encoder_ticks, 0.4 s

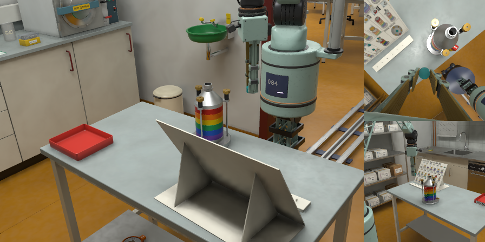R joints -17 29 111 1 39 64, 689 203 263, 0 2 -100, -75 -67 -1, 38. Torso joints 156. Base. Camera 1793 890 756, -66 -62 -44, -66 75 -6
1858,2374,3316,2063,2496,2776,38,156,0,0,2048

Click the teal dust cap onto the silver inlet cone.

1960,2366,3287,2047,2540,2686,30,156,0,0,2048
